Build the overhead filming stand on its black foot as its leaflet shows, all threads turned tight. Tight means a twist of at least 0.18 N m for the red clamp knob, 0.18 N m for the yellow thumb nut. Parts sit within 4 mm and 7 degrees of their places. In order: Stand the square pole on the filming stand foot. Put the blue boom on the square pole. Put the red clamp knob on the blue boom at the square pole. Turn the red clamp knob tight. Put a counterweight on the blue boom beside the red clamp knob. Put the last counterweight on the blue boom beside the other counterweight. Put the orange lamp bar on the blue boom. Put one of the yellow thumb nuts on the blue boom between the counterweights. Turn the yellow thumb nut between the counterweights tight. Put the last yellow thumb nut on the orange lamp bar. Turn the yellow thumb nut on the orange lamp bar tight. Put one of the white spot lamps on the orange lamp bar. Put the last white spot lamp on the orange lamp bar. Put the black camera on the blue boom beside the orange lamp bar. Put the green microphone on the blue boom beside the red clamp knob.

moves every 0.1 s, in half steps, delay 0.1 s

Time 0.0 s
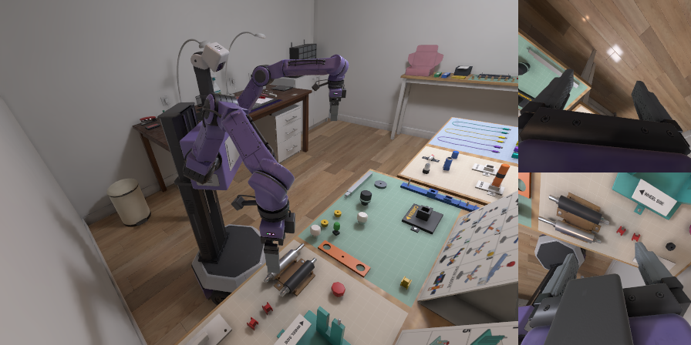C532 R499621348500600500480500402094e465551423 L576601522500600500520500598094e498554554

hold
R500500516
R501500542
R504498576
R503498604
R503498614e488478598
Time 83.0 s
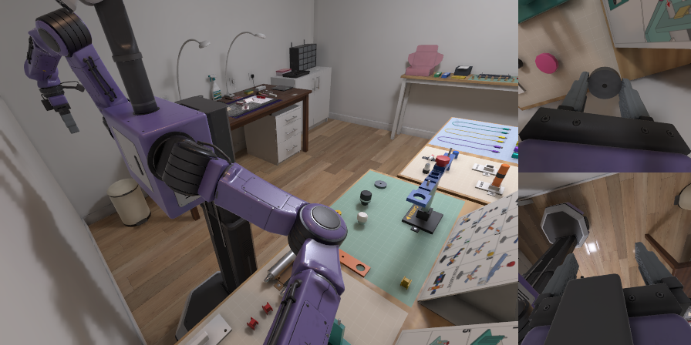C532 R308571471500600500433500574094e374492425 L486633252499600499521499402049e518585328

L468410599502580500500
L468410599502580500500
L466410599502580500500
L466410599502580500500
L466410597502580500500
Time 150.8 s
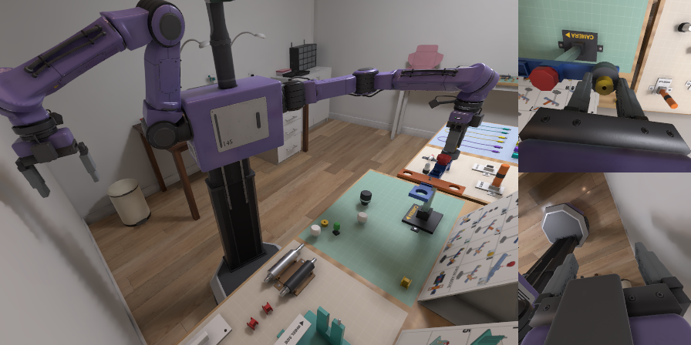C532 R380571364500600500412500452094e439492419 L651604430497600498578503562040e596557493

hold
hold
L500500500500500500500
L500500500500508500500
L500500500498546500500
L500500500498590498500
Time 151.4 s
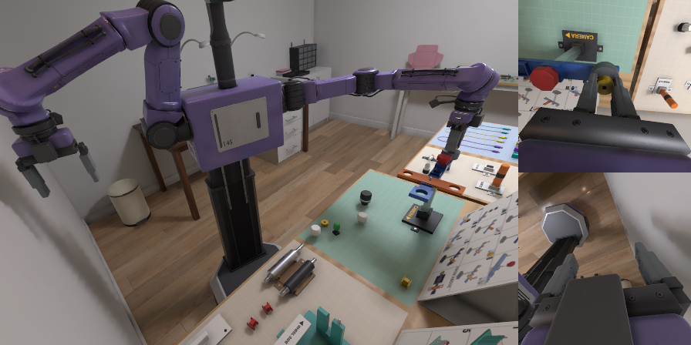C532 R380571364500600500412500452094e439492419 L651604430497600498579503561025e596557493

L500500500496624498500e500508502
L500500500496642498500
L500500500496648498500
L500500500496650498500
L500500500496650496500
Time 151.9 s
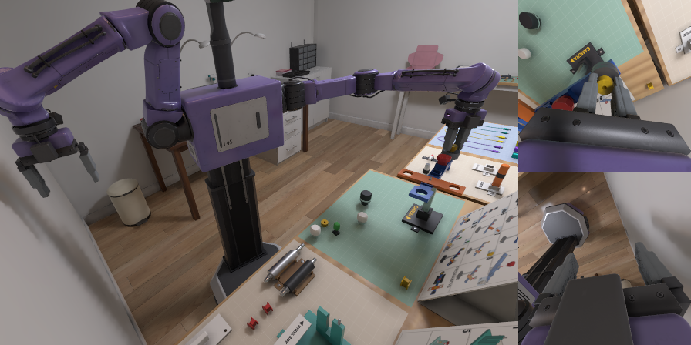C532 R380571364500600500412500452094e439492419 L652604430497600498599503488025e596558492

L498500500496650498500e502510500
L500500500496650498500
L500500500496650498500
L500500500496650498500
L500500500496650498500
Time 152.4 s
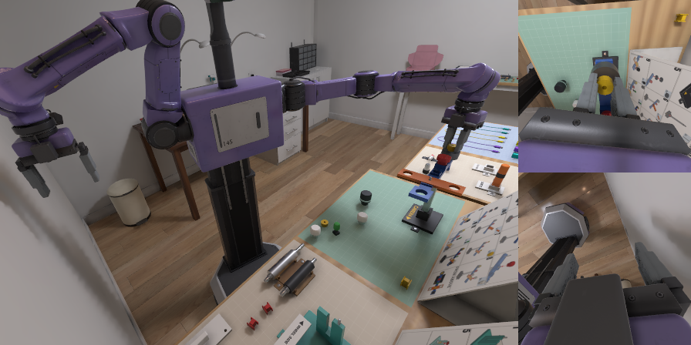C532 R380571364500600500412500452094e439492418 L652604430497600498541500409025e596559492

L498500500496650496500
L500500500496642498500
L500500500496604498500
hold
L500500500498526500500
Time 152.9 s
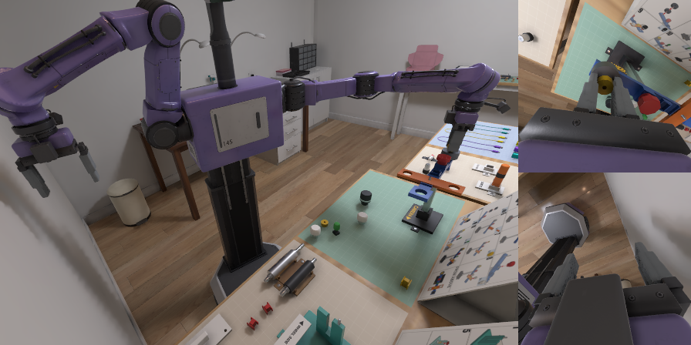C532 R380571364500600500412500452094e439492419 L652604430497600499448497415024e596560492

Le502508502
hold
hold
hold
hold
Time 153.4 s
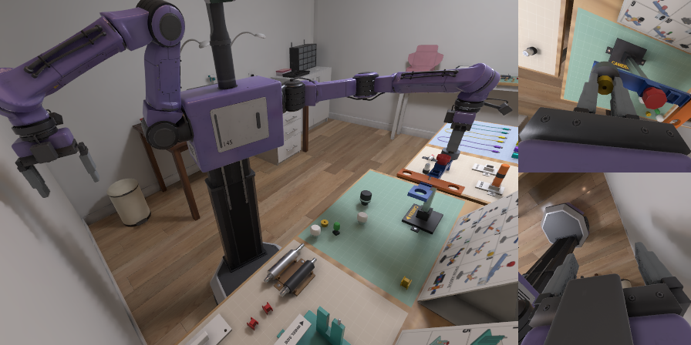C532 R380571364500600500412500452094e439493419 L652604430497600498439497421024e596561492

L500500500498538500500
L500500500498576498500
L500500500498604498500
L500500500496610498500
L500500502498584500500
